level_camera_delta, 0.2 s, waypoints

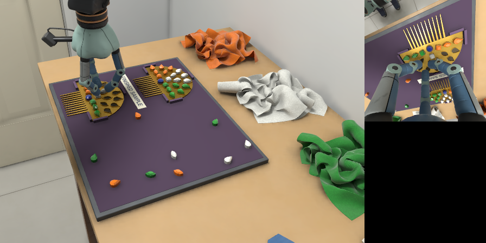R -163 476 696, 0 100 0, 42 0 91, 14, tips 0 -16 146, 13 7 146, -13 8 146. Base. Camera 1335, 2 63 77, 100 -3 0

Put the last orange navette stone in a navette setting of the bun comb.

R526499469500500500505t500498501i502501500m499501500 B500500500
